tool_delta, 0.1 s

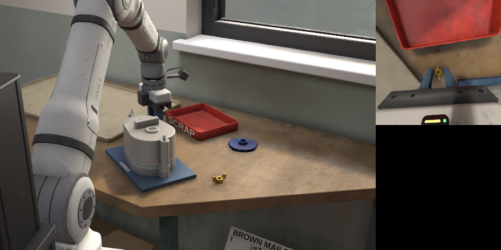R -89 557 1253, 1 100 0, 50 0 -87, 28. Camera 573, 0 40 92, 100 0 0

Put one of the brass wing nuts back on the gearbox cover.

R500500503500500500500
